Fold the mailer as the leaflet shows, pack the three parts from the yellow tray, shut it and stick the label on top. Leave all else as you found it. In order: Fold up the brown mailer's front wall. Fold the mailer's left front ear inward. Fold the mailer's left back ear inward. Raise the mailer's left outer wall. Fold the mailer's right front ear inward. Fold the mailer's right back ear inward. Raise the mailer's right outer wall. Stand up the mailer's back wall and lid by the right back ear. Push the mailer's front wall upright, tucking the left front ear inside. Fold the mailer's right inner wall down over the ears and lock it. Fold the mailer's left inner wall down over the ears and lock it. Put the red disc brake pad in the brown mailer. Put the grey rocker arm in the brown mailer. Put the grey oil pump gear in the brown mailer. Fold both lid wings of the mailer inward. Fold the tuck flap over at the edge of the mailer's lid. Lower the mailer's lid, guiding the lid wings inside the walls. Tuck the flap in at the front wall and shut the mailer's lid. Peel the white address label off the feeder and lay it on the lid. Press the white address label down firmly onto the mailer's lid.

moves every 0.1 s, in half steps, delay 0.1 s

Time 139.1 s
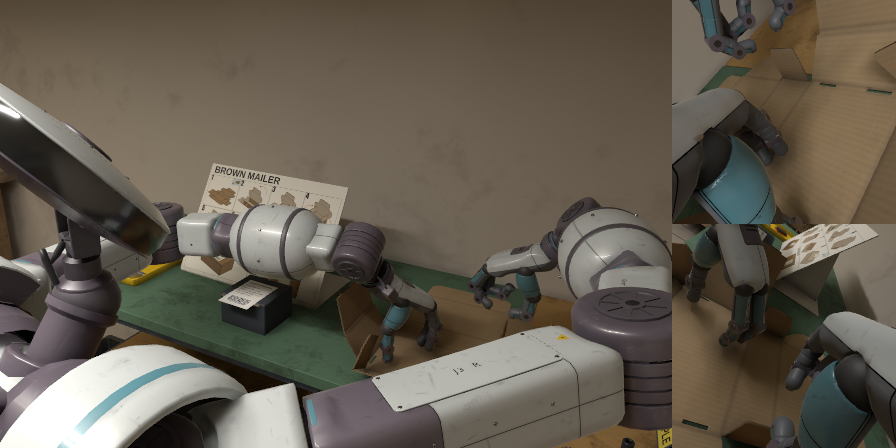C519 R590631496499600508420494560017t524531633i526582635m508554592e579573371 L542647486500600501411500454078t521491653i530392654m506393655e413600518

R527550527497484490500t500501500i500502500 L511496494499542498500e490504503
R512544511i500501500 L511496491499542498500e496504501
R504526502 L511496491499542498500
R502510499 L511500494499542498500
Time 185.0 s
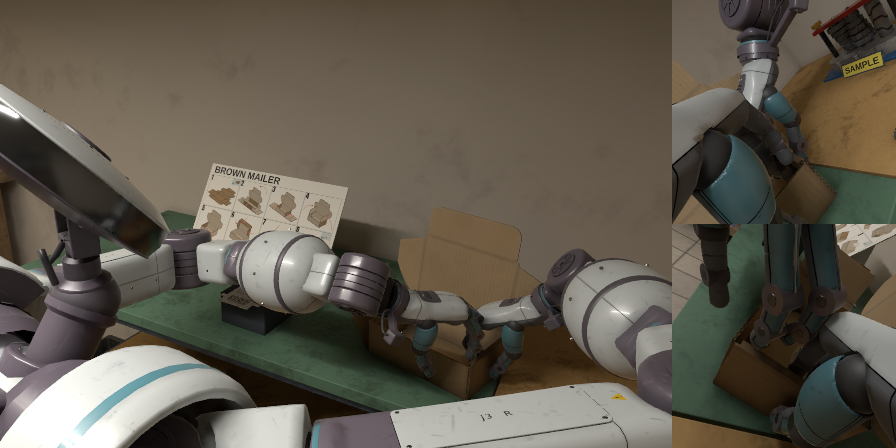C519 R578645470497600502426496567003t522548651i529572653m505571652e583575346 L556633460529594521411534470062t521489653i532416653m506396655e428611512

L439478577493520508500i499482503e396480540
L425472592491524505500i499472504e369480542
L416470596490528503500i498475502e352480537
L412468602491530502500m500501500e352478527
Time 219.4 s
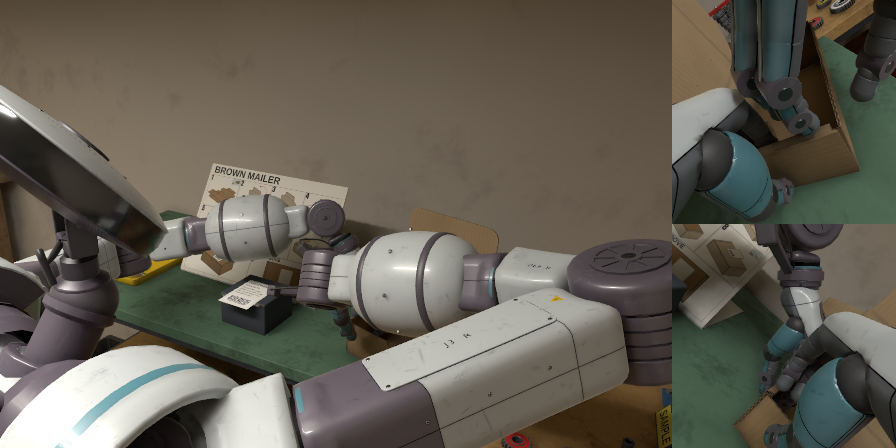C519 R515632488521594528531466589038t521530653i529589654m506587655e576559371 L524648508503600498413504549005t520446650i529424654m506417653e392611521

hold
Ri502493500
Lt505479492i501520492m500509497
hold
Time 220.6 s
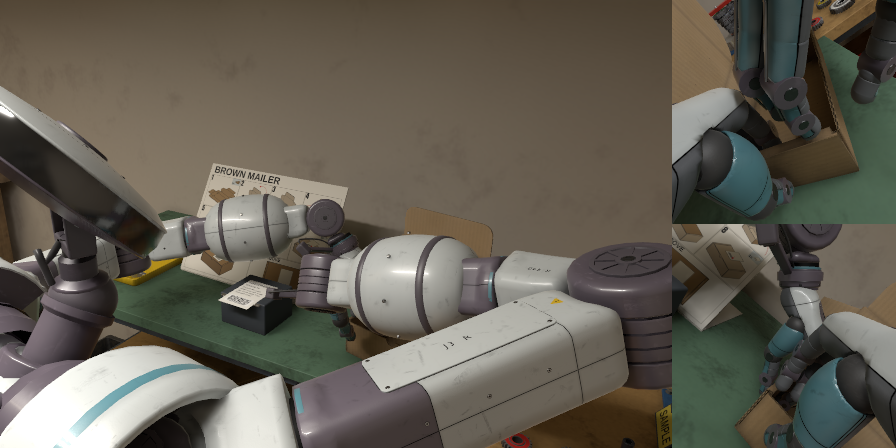C519 R514632488521593530531464588038t521530653i530590655m506587655e576560370 L524648508503600498413504549005t519446651i531425654m506417653e392611521

hold
Ri501486498
Lt508477490
Ri500485497
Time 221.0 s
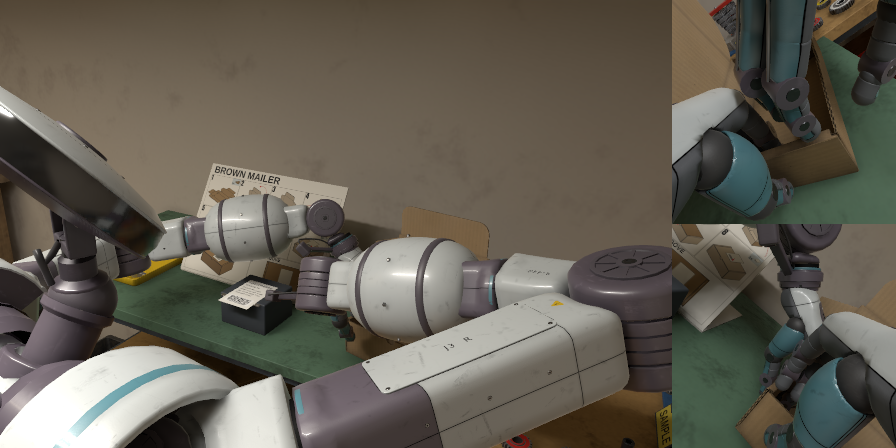C519 R514633488521593531531463588038t521530653i530590656m506587655e576561370 L524648508503600498413504549005t519447651i529425653m506418653e392611521

Rt500498500i500486497m499502499 Lt506482493i500515494m500507497
Rt500497500i500487497m499503499 L507504502501506502500t502494498i500505498m500502499
R507552502 L508500501501512502500t500501500i500499500m500499500
R507530502m500501500 L510498500501514502500
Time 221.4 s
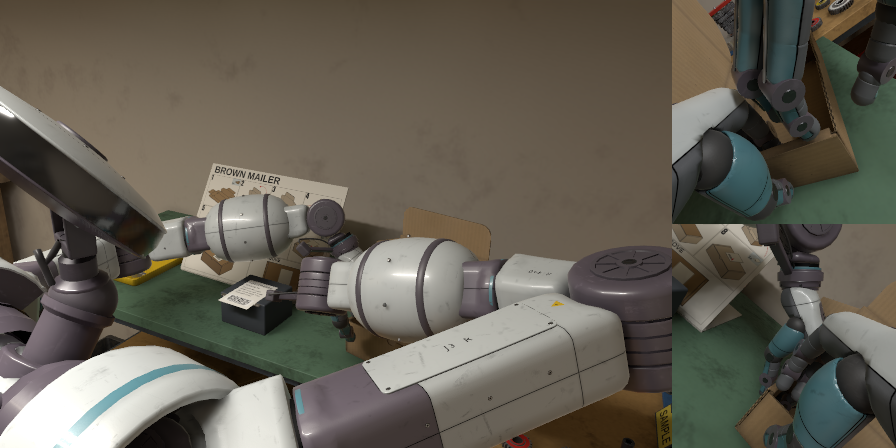C519 R515633488521593531531463588040t521528653i530590654m506588654e576561370 L524648508503600498414504550006t519447652i529425653m506418653e392611521

R507506502i501487499e494484505 L511498501500514503500t501500499i500499500m500498500
R505482503 L511496501501516504500i500499500
R503462497 L509494498501516502500t500501499i500497500m500497500
R510456487i500499500 L506490495501514502500t501509501i500492501m500493501
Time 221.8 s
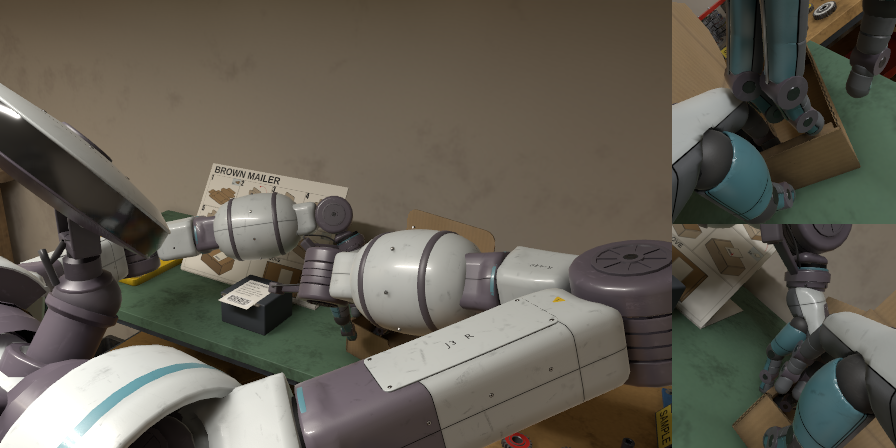C519 R516631489520594526532469589038t521527653i530581654m506589654e576559370 L526648508501600499419502559010t519451652i529423654m506416653e397610521

R520468471i500509501 L503488495501514502500t502520501i500487501m500490501
R539482453i499510501 L503470497i500491501
R555490438t500502500i499505500m500499500e520516401 L503450500501504502500t501510501i500497500m500497501e510468502
R565488424i500499500m501500500e520524378 L500430500i500502500m500501500e508456504
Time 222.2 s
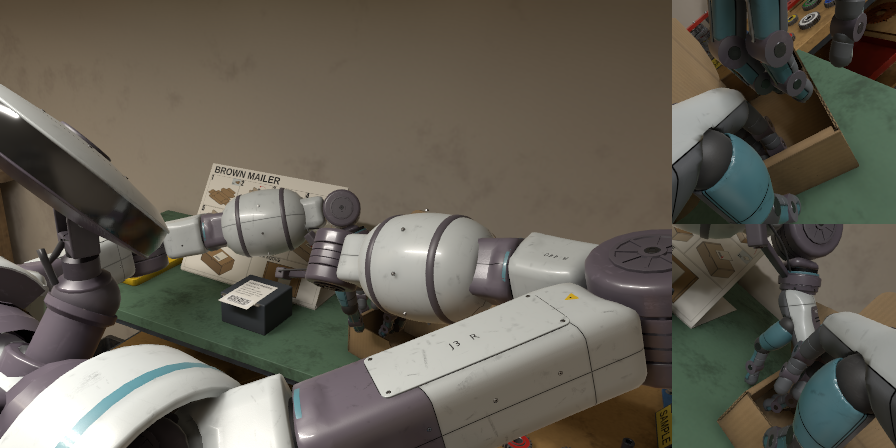C519 R520624483520595524532471590040t521527653i530586654m506589654e577554360 L527644507500600499425501566037t521467652i529411655m506407654e401609520

R566482416498500501500t501510498i500493499m500498499e514526368 L496422501t500504501i500498500m500498500e505458503
R559464411497500503500t500502500i500500501m500498500e503520361 L479428506t501506500i500496500m500495500e493468503
R550448409495500507500t500507499i500498500m500498500e493518361 L460444514500498500500m500496500e469474507
R541434408493500508500t499497501i500503501m500501501e486518365 L435462524500496500500m500499500e439484511
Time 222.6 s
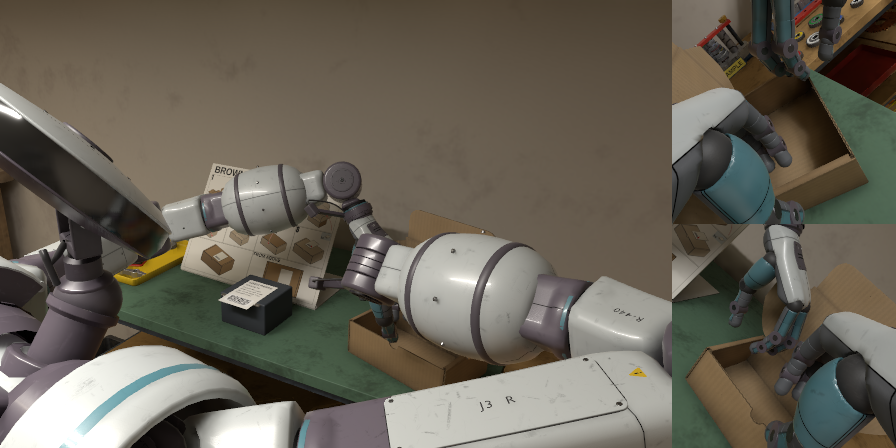C519 R534620465519595523532472591032t522533652i530583654m506588654e579560333 L525629508500600500426500567045t521473653i529410655m506404654e401600521

R538428407492502509500t500497501i500502500m500499501e479524373 L416478529500492500500m500502500e415492509
R537424406492502509500 L397494535500488500500t500501500m500503500e394504509
R537424406492500509500m500499500 L385500536500486500500m500503500e379506503
R537426406492500509500 L378502537500486500500m500503500e374506497
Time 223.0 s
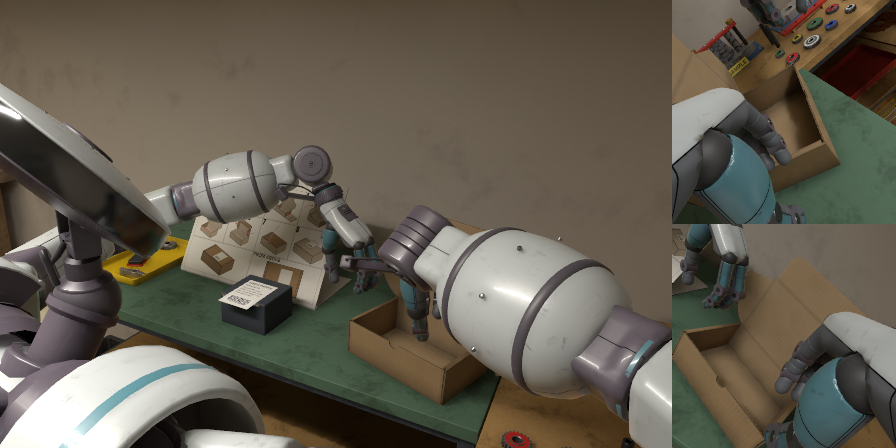C519 R542605445513597519534477591035t521531653i530586655m506587655e576565305 L508623514501600501422500562049t522476653i529408655m506405654e384598523

R535428410492502509500 L376500538500486500500e373502489
R532438422493502508500 L375502539500484500500e375500482
R527450437494500505500 L376502541500484500500e377496476
R519474454493500503500 L376502541500486500500e380498469
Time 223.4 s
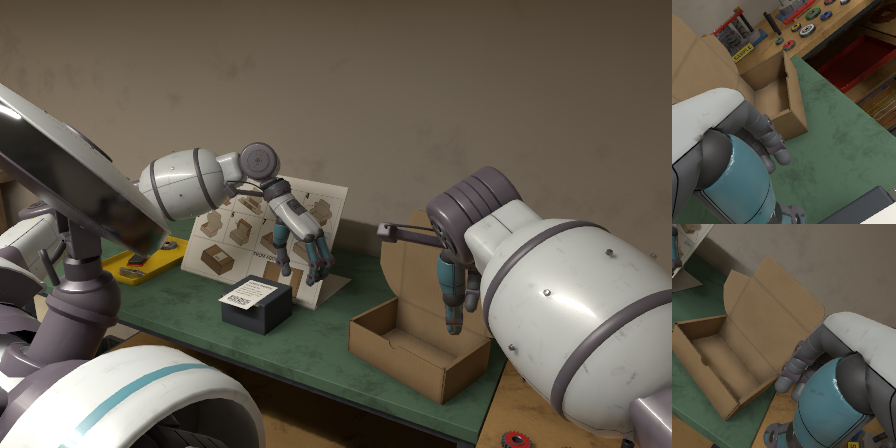C519 R549590426507598516535483592036t521530653i530586655m506586655e570574288 L482623521502600502415500553048t521476653i529408655m506407654e356599521

R513496469 L376502541500486500500e382496462
R507520484497502503500 L376502541501484502500e388492457
R503532495 L377502542501484502500e391492451
R502526499 L385504552500486500500e404492451
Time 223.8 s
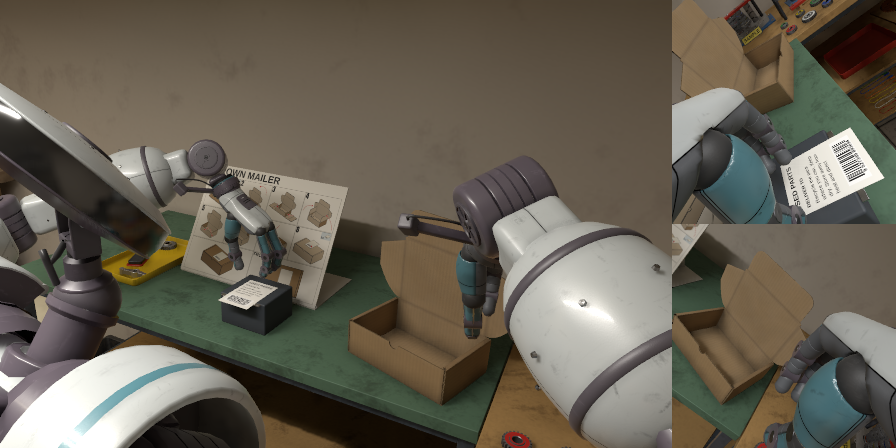C519 R552589419505599513536486592036t521530653i530586655m506586655e568579282 L456623530502600503410500543048t521476653i529408655m506407654e330598513

L391510565500486500500e425492458
L398514577500486500500e439494462
L401516585501488502500e451496468
L404516588501488502500e459492471
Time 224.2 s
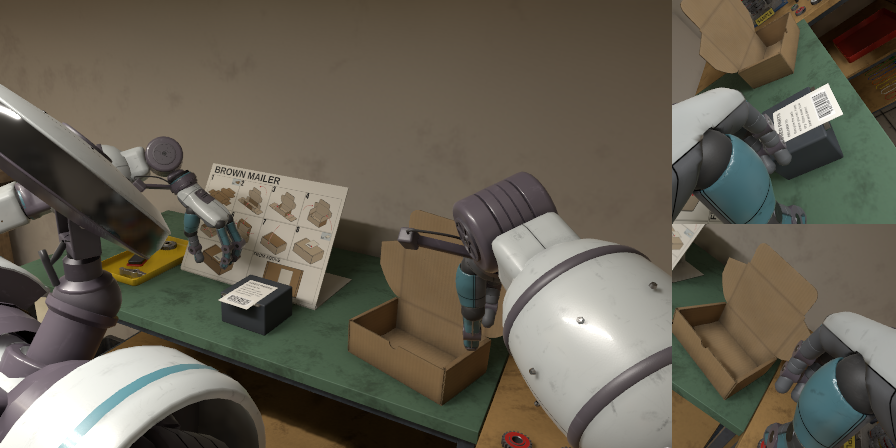C519 R552592418504599513536486592036t521530653i530586655m506586655e568581282 L432625543502600504406501534048t521476653i529408655m506407654e312597503

L405516587501486502500
L405516587503486500500
L405516587503488500500
L405516587501488502500
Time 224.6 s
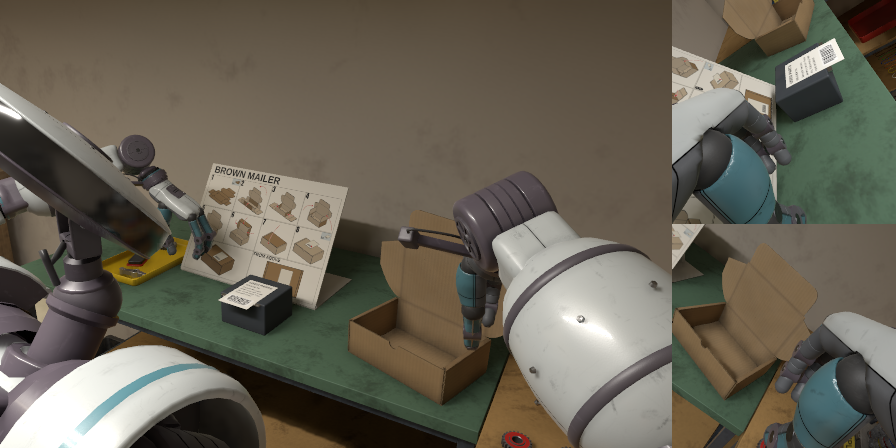C519 R552592419505599513536486592036t521530653i530586655m506586655e568581282 L412628561502600505403501525048t521476653i529408655m506408654e305596498

L405516587501486502500
L407516585503486500500
L409516584503486500500e499498498
L416514578503488500500e504498502
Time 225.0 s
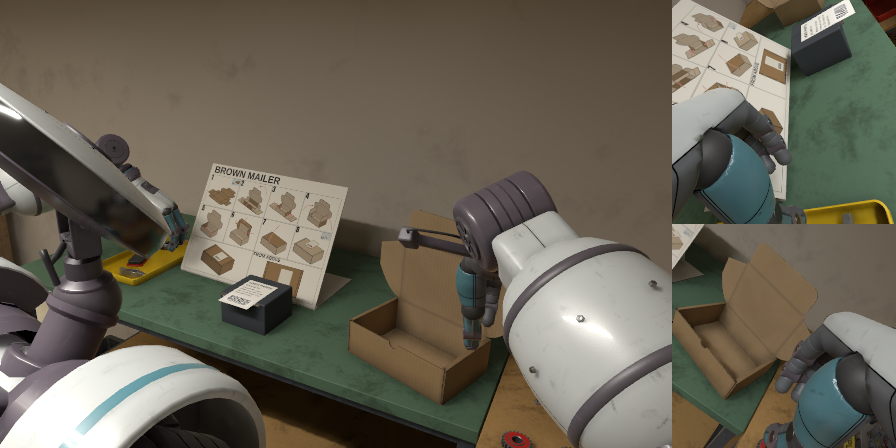C519 R552592419505599513536486592036t521530653i530586655m506586655e568581282 L391631580502600505401501515048t521476653i529408655m506408654e303596496

L427514569503490500500e510496510
L443520554501492502500
L462524539501494502500
L481536521
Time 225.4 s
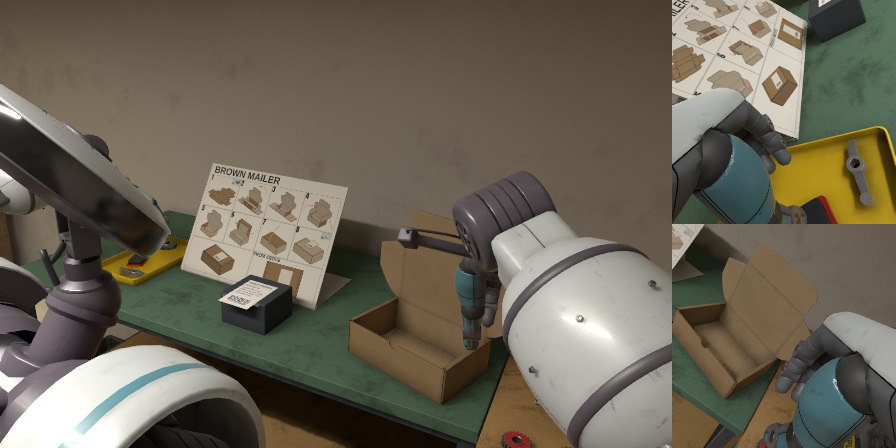C519 R552592419505599513536486592036t521530653i530586655m506586655e568581282 L377634593503600506400502508048t521476653i529408655m506408654e304596497

L493542508
L498528501
L500510500
hold
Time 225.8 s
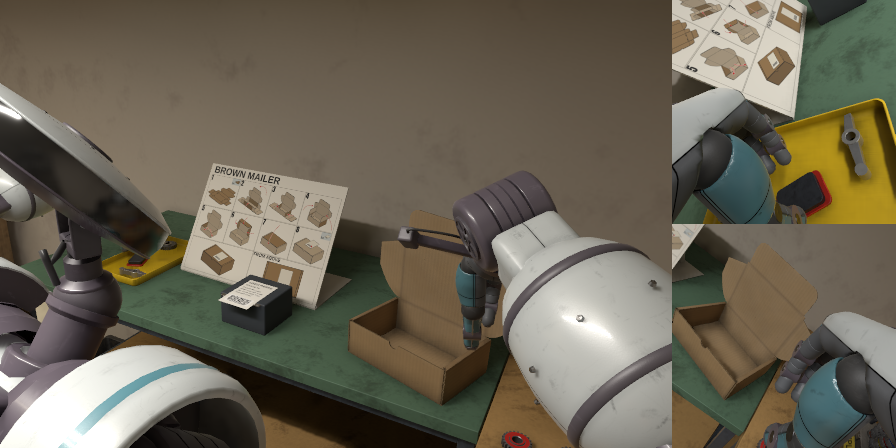C519 R552592419505599513536486592036t521530653i530586655m506586655e568581282 L373642597502600506400502507048t521476653i529408655m506408654e305598498

hold
hold
L500502500
L500512497
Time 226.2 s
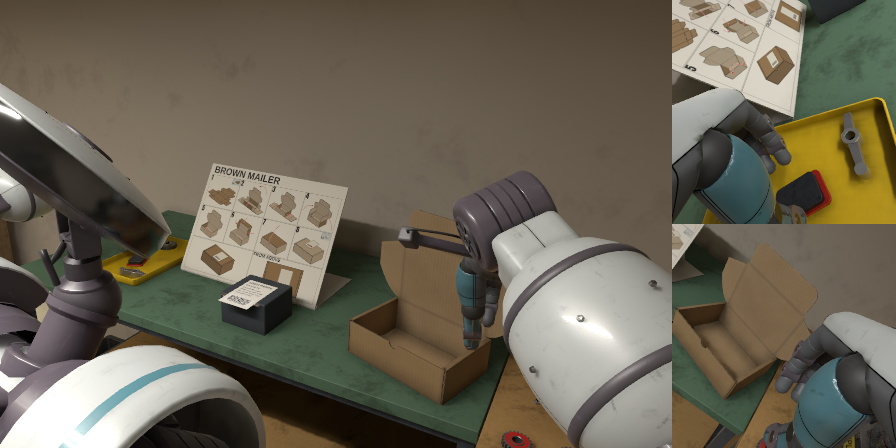C519 R552592419505599513536486592036t521530653i530586655m506586655e568581282 L373642597502600506400501507048t521476653i529408655m506408654e305598498

L500522497
L500530500
L500532500
L500532500
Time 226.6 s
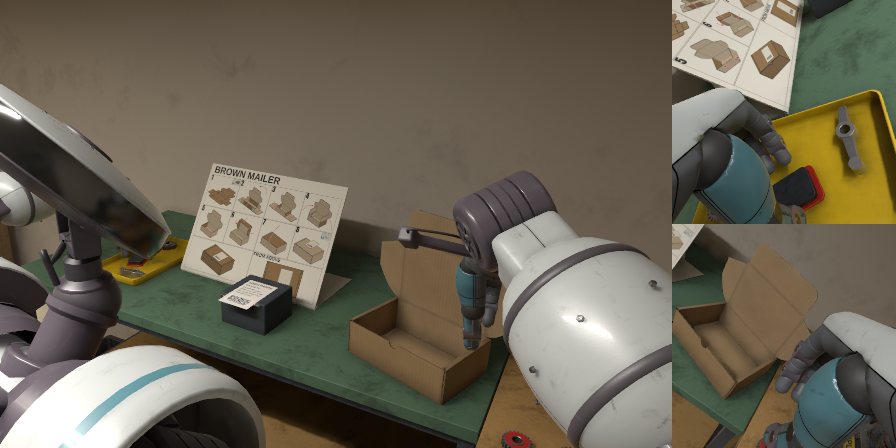C519 R552592419505599513536486592036t521530653i530586655m506586655e568581282 L373647597502600506400501507048t521476653i529408655m506408654e304598497

L500526500
L500526500
L501524502
L500520503499500498500
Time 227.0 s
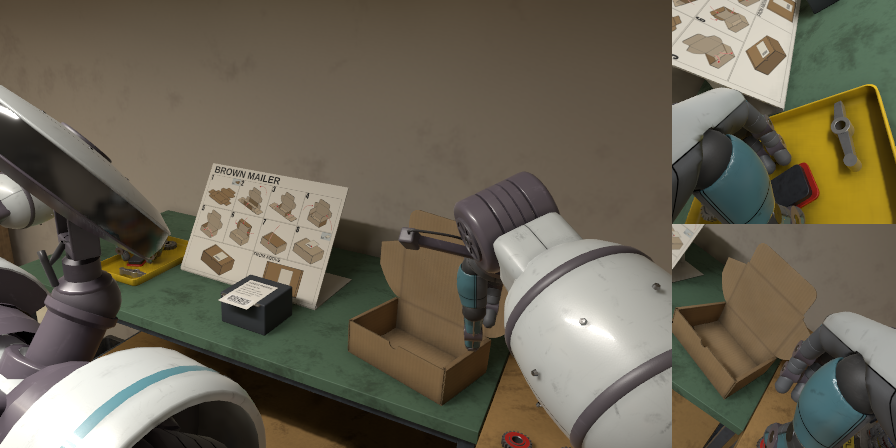C519 R552592418505599513536486592036t521530653i530586655m506586655e568581282 L373648596501600507400501507048t520476653i529408654m506408654e304599497

Li501499500
L500518503t502500501
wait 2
Lt501498500i500503500m500503500
Lt501494500i500506500m500507500
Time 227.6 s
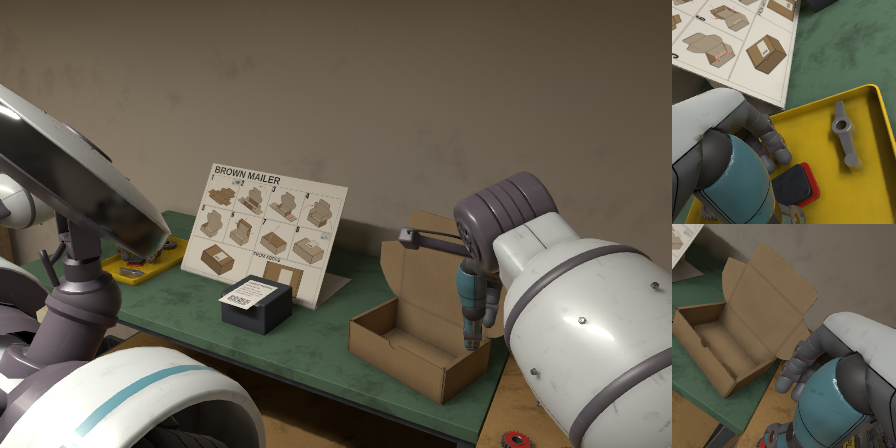C519 R552592418505599513536486592036t521530653i530586655m506586655e568581282 L373648596500600507400500506048t521476653i530408654m506408654e304599497

Lt501491500i500510500m500510500
Lt501488500i500511500m500511500
L501518502t501488500i500511500m500511500
Lt501498500i500501500m500500499
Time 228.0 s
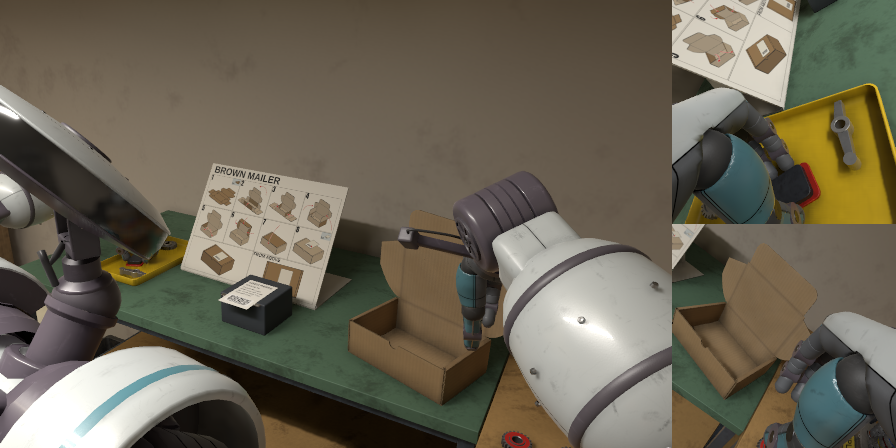C519 R552592418505599513536486592036t521530653i530586655m506586655e568581282 L372648596500600507400500506035t521473654i530418655m506418655e304599497

Lt501489497i500504498m500501498
Lt502480495i499508497m500504498
Lt503474493i499513496m500507498
hold
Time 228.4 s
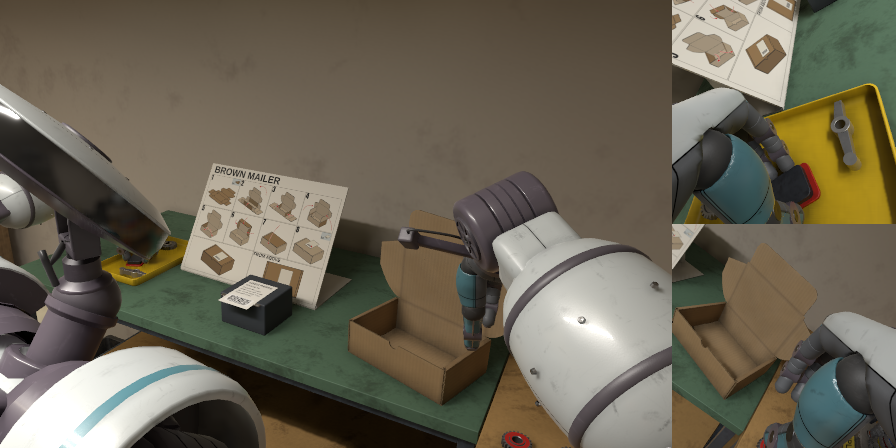C519 R552592418505599513536486592036t521530653i530586655m506586655e568581282 L372648596500600507400500506033t520472653i530419654m506419654e304599497

Lt503475494i500514496m501508497
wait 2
L501510502
L501502502
L503490500
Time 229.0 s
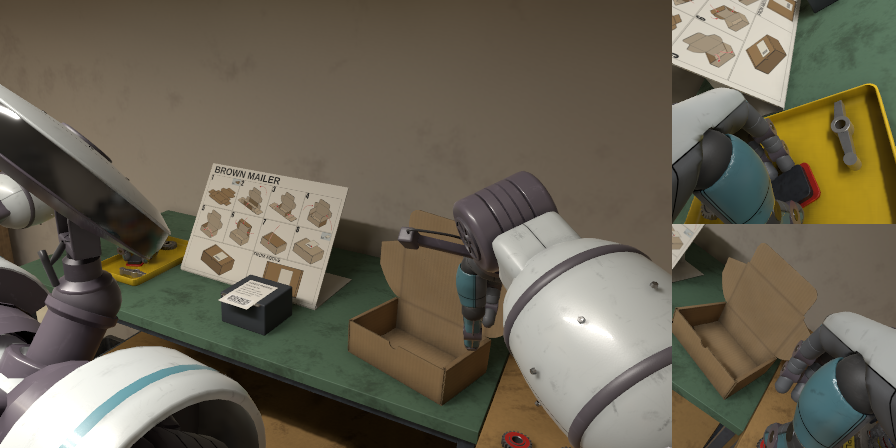C519 R552592418505599513536486592036t521530653i530586655m506586655e568581282 L372648596501600507400500506032t521472653i530419654m506419654e304599497

L503476500
L505458496
L514450492
L534456478
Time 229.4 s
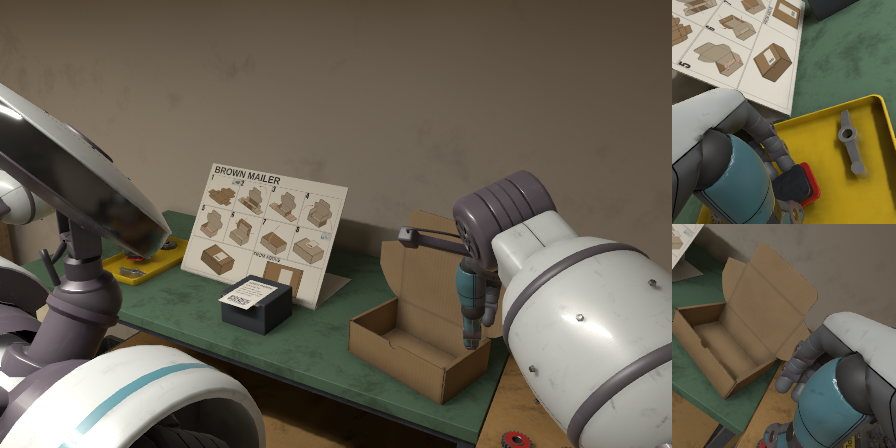C519 R552592419505599513536486592036t521530653i530586655m506586655e568581282 L373643596502600507400501507032t521472653i530419654m506419654e304598497

L558470466500502500500
L582478452
L597480442500504500500e501494502
L607478435e508496507
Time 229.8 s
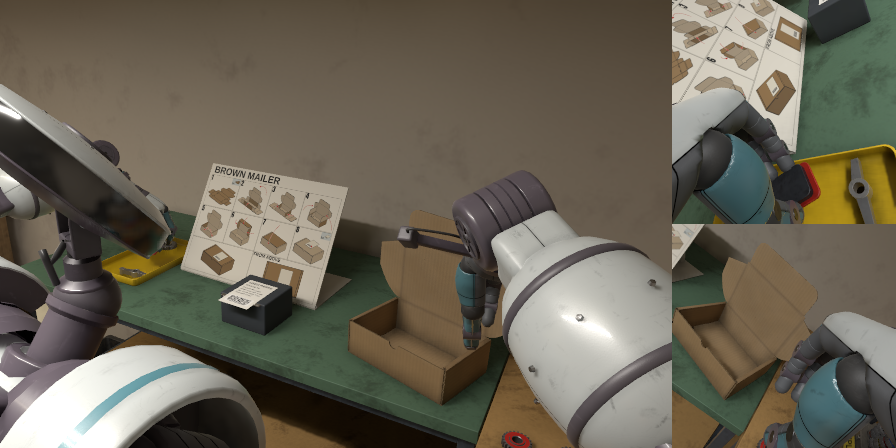C519 R552592419505599513536487592036t521530653i530586655m506586655e568581282 L387636588501600507400501507032t521472653i530419654m506419654e304598497

L612476432499504498500e513498510
L614476431499504498500e521500516
L614476431499504498500e526502520
L614474431499504498500e532500523
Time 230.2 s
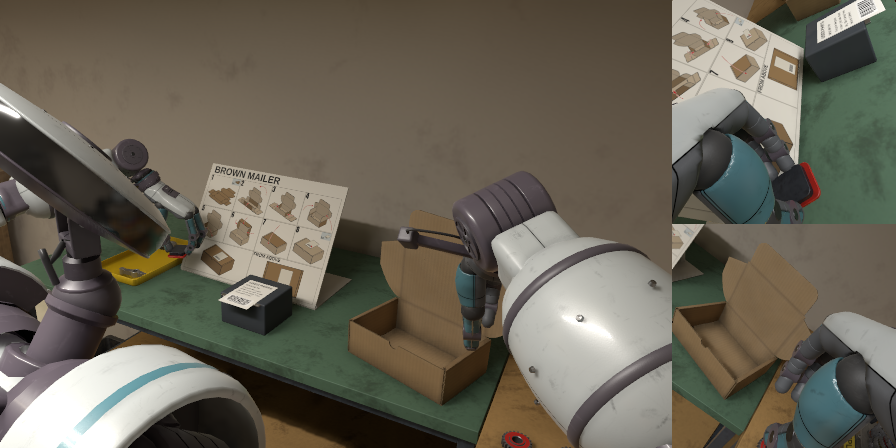C519 R552592419505599513536487592036t521530653i530586655m506586655e568581282 L410632574501600507401501510032t521472653i530419654m506419654e306597499

L612476432499504498500
L614476431
L614476431499504498500
L614476431e558502533
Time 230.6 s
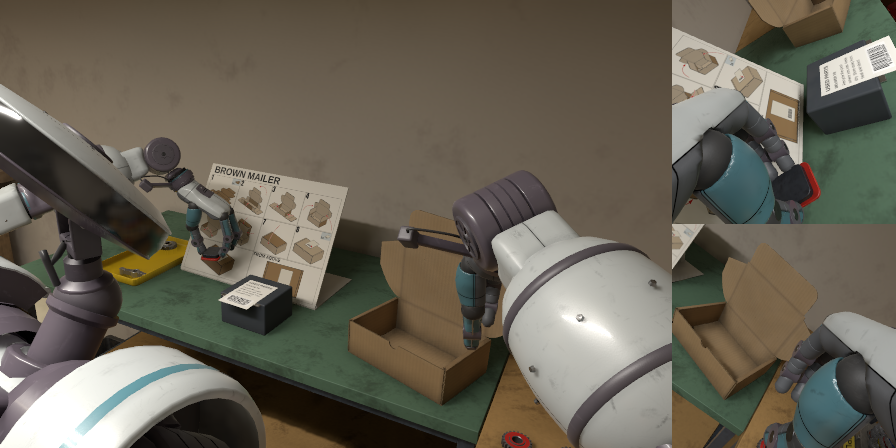C519 R552592419505599513536486592036t521530653i530586655m506586655e568581282 L435626559502600506401501512032t521471653i530419654m506419654e315598505

L612478432502504499500e563500534
L614482431502504499500e569496534
L614490431499504498500e577500535
L616492430499504498500e580502533
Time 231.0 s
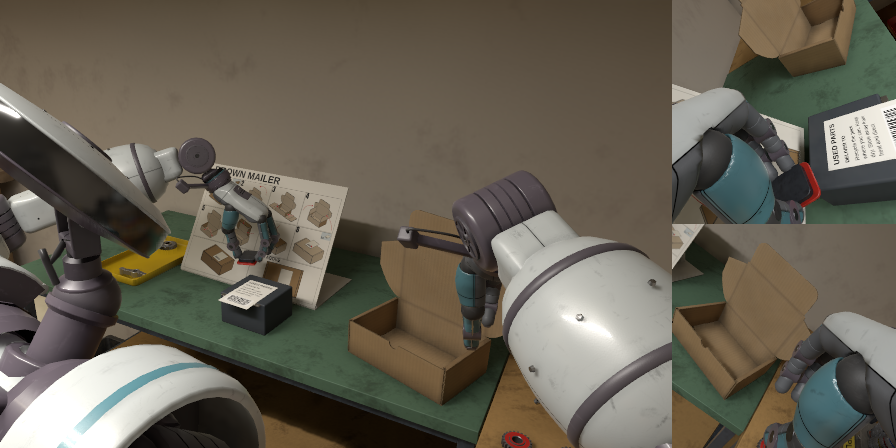C519 R552592419505599513536487592036t521530653i530586655m506586655e568580282 L459623545502600507401501515032t521471653i530419654m506419654e329598512

L616498430500504500500e586502531
L616498430500504500500e592500528
L614500431500504500500e598498526
L614500431500504497500e600500522
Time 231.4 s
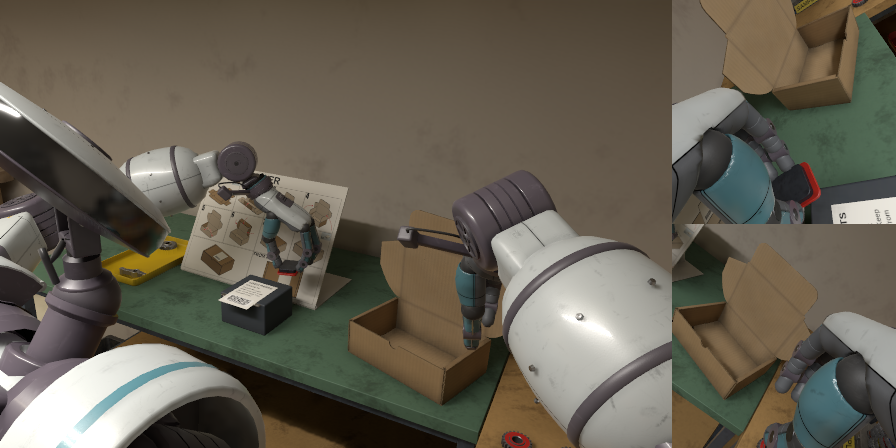C519 R552592419505599513536487592036t521530653i530586655m506586655e568580282 L483622530502600506402501518032t521471653i530419654m506419654e348598519

L616500430500504497500e603500517
L616496430e610496512
L614498428500504500500e613494506
L613502429500504500500e609494502
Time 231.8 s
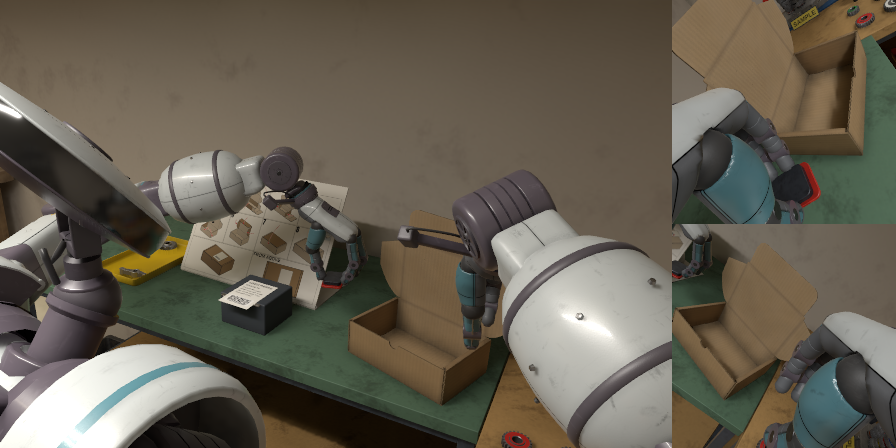C519 R552592419505599513536487592036t521530653i530586655m506586655e568580282 L508622515502600506402501520032t521471653i530419654m506419654e371597523

L612500432502504499500e610494496
L603498437e603494491
L591500444500502497500e591496488
L571506458500502497500e568500489
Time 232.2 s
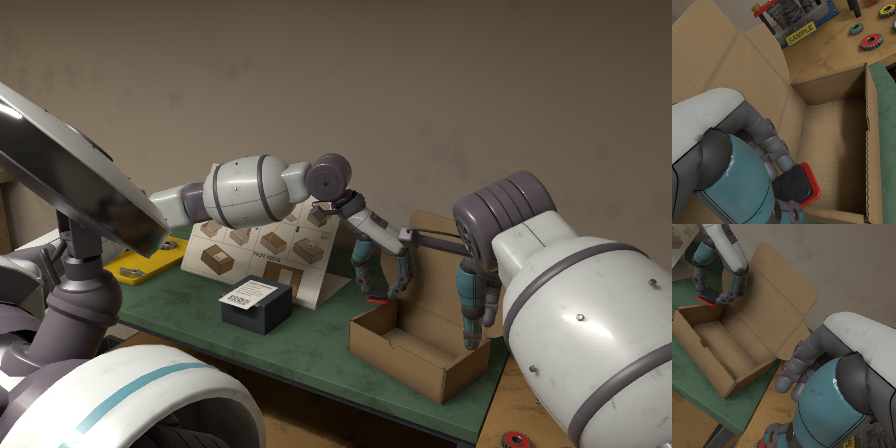C519 R552592419505599513536487592036t521530653i530586655m506586655e568580282 L531622502502600506403500523032t521471653i530419654m506419654e395595522

L550518470e551506490
R498500501 L526532484e519514495
L507542497
L498528501
